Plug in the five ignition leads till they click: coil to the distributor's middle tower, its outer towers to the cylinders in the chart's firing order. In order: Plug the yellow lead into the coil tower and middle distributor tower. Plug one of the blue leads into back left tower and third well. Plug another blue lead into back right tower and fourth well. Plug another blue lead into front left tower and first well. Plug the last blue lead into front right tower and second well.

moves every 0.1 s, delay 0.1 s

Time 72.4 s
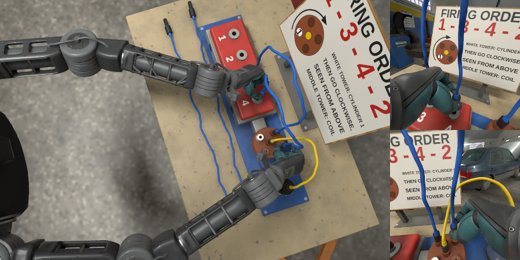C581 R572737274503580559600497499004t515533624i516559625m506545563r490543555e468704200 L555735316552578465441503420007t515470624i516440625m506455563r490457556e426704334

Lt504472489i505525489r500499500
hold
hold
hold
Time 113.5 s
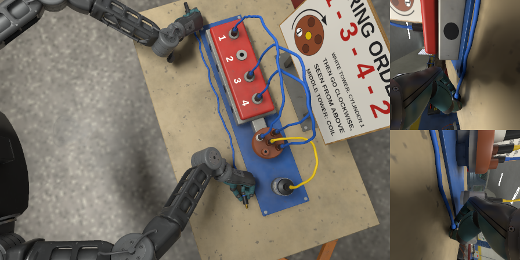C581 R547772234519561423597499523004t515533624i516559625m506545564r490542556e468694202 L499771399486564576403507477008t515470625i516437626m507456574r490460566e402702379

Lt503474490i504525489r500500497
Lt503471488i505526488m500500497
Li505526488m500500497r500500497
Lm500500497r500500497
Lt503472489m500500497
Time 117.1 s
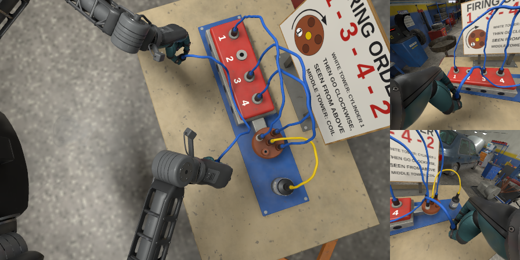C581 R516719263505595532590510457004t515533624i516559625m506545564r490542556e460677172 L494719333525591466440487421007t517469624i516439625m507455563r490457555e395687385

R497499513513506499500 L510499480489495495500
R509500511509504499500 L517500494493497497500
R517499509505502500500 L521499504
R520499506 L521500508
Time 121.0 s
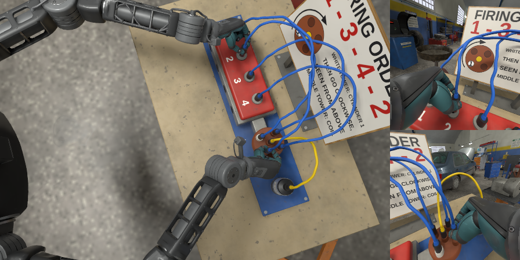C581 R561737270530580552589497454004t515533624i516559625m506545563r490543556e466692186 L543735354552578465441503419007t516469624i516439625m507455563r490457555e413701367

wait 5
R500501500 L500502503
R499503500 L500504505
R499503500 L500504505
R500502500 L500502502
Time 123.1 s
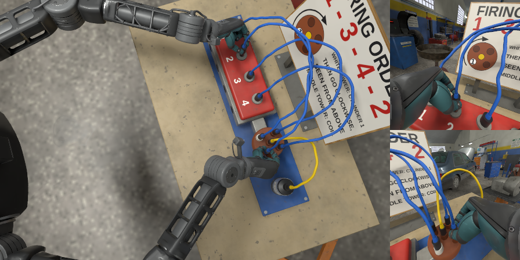C581 R560740270530580552589497454004t515533624i516559625m506545563r490543556e466693186 L543738355552578465441503419007t515469624i516439625m507455563r490457555e413702367

R500503500e500498501
Re501498502 L500501500
hold
hold
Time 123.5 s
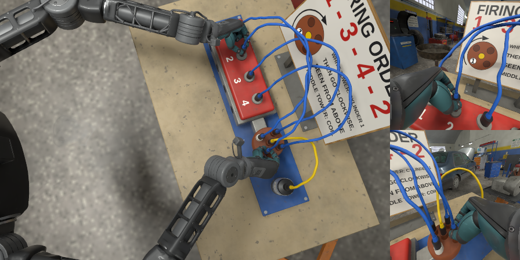C581 R560741270530580552589497454004t515533624i516559625m506545563r490543556e466693186 L543739355552577465441503419007t515469624i516439625m507455563r490457555e413701367

hold
hold
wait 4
R499502500t504528488i505472486 L500503500t503470488i505528487
R499503500 L500507499
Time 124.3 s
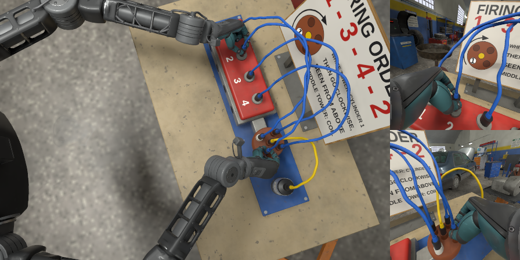C581 R560741271530580552589497454004t515533624i516559625m506545563r490543556e466693186 L543739355552578465441503419007t515469624i516439625m507455563r490457555e413702367

L499509498
R499503500 L499510498t503470487i505529486
R499504500 L499512499
R499505499t504529488i504471486 L499513498
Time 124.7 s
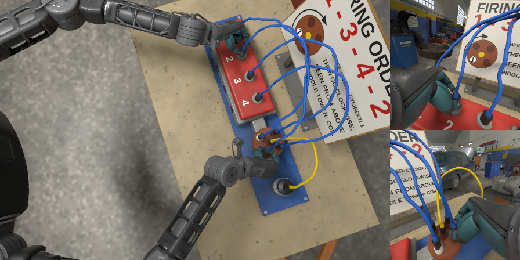C581 R560741271530580553589497454004t515533624i517559625m506545563r490543556e466693186 L543742355553577465441503419007t516468624i516439625m507455563r490457555e413703367

R498507499 L497512498
R496509498 L495514498
R495511498 L494516498
R495512498 L494518498
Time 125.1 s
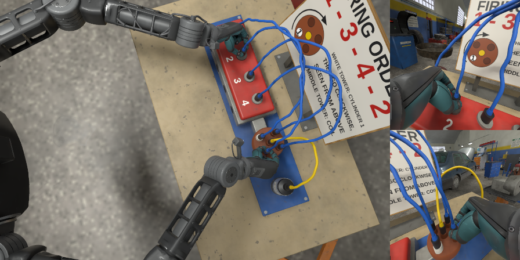C581 R560742270530579553589497454004t516533624i516559625m506545563r490543556e466694185 L543743354554577465441504419006t517468624i515439625m507455562r490457555e412704368

R494514498 L493520498
R493516498 L493518497
R492518498 L492518498
R491519498 L491518498
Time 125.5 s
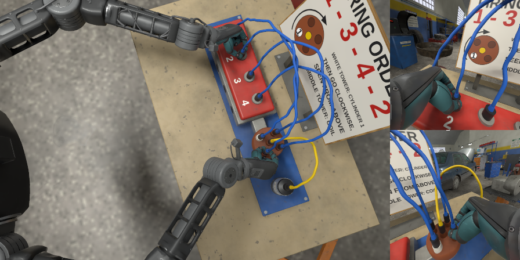C581 R560744270531579553589496454004t517534624i516559625m506545563r490543556e466695185 L542746354554577465441504419006t517468624i516438625m507455562r490457555e411706368

R491517498 L491518498t501472488
R492516499 L492517498
R494511499 L494512498
R496506500 L496506499
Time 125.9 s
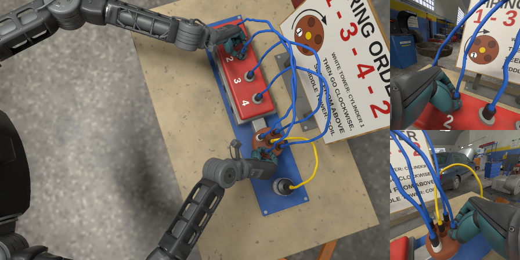C581 R560744270531579553589496454004t517534624i516559625m506545563r490543556e466695184 L542746354554576465441504419006t517467624i516438625m507455562r490457555e411706368

R499501501 L499501500
R500497501 L501497501
R501496501 L501497501t503471488
hold
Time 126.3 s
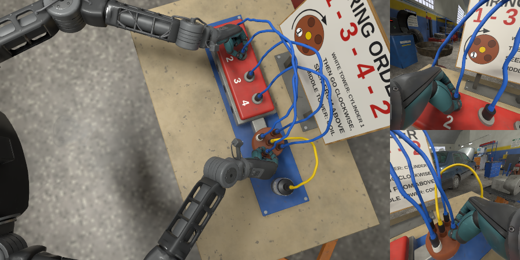C581 R560743270530580552589497454004t516533624i516559625m506545563r490543556e466694186 L543746354552578465441503419006t516468624i515438625m507455562r490457555e413705366

R500498501
R500499500 L500499501
Ri506470485
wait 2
Rt502515495i503484494 Lt502484495i503516495
Rt500501500i500500501 Lt500499500i500501500
Rt500498500i500502500 Lt500502500i500498500
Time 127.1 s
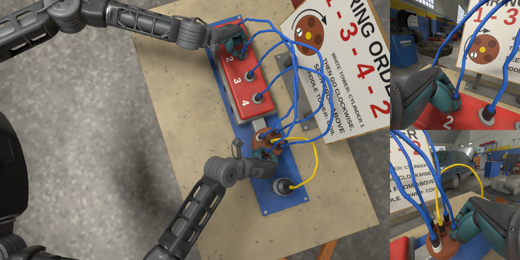C581 R560743270530580552589497454005t516533624i516560626m506545563r490543556e466694186 L543746354552578465441503419007t516469624i516438625m507455562r490457555e413705366

Rt500496500i499504500 L501500500t500504500i500496500
Rt500493500i499507499m500500502r500499502 Lt500507499i500492499m500500502r500501503
R500501500t500493500i499507499m500497504r500498506 Lt500507500i500493500m500503504r500501505
Rt500496500m500499507r500497507 Lt499505500i499496500m500502507r500501505
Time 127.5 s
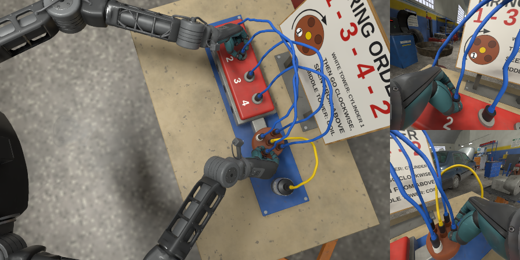C581 R560743270530580552589497454015t515526624i515567625m506544565r490542558e466694186 L543745354552578465441503419018t516476624i515430625m507456564r490458558e413705366

Rt500499500i500501500m500500504r500498506 Lt499501500m499502508r500501505
Rm500500503r500499504 Lm499500506r500501505
Rm500500502 Lt500499500m500500502r500501504
R499497499m500500502 L498496501m500499502r500501503
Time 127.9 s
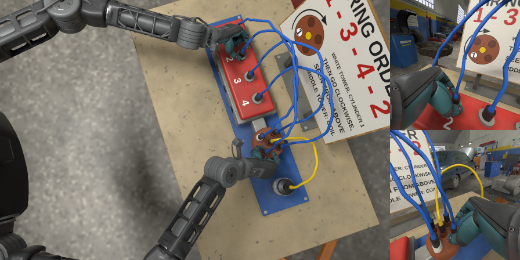C581 R560743270530580552589497454016t515525624i515569625m506543570r490540565e466694186 L543746354552578465441503419019t515477624i515429625m506458572r490459564e413705366

R498491496m500500502r500500501 L494489504i500501500
R496484492m500500502 L490482507
R493480489m500500502 L485477508m500499502e488486519
R489477486m500500502 L476475506e479486526
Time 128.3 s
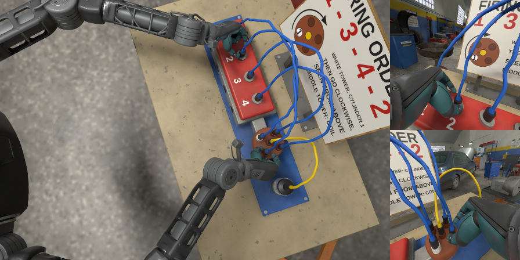C581 R559739268530580552589497454016t515525624i515569625m507543572r490540566e465692182 L540740356552578465441503419018t515477624i515429625m506457573r490460566e409702371

R484477483m500500502 L464477503e471491532
R478478480m500501502 L455481500e465493534
R471481477 L450483497e463493532
R470482477 L452485496e465493527
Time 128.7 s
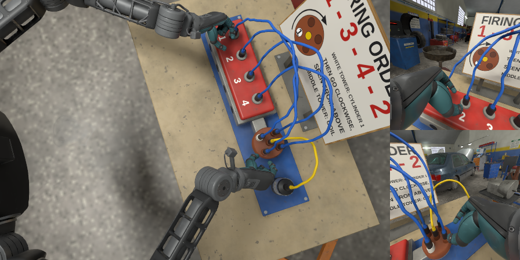C581 R549728259530580552589497454016t515525624i515569625m507543574r490540566e461687170 L521730357553577465441503419019t515477624i515429625m506456574r490460566e396698385

R473485479 L458487497e470493521
R479489484 L467491498
R485491489 L476492498
R492495494 L486496498
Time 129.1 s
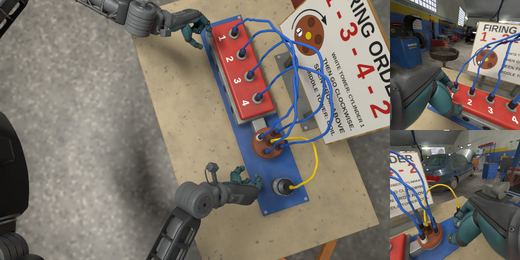C581 R540723252530580552589497454016t515525624i515569625m507544574r490540566e456686160 L507725356553577465441503419019t515477624i515429625m506456574r490460566e385696392

R497498497
L499500500
hold
hold
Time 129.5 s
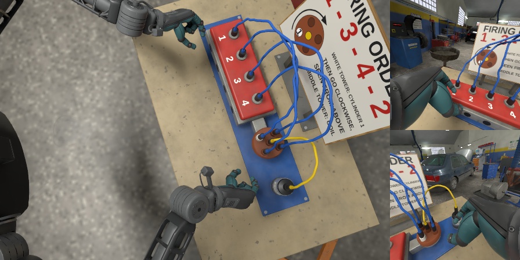C581 R539722251530580552589497454016t515525624i515569625m507544574r490540566e455686159 L505725355552577465441503419019t515477624i515429625m506456574r490460566e383696393

hold
hold
hold
hold
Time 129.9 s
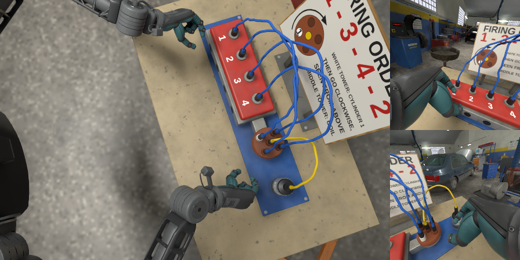C581 R539722251530580552589497454016t515525624i515569625m507544574r490540566e455686159 L505725355552578465441503419019t515477624i515429625m506456574r490460566e383696393

hold
hold
hold
hold
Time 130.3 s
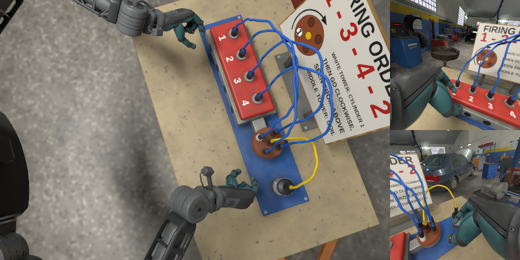C581 R539722251530580552589497454016t515525624i515569625m507544574r490540566e455686159 L505725355552578465441503419019t515477624i515429625m506456574r490460566e383696393

done
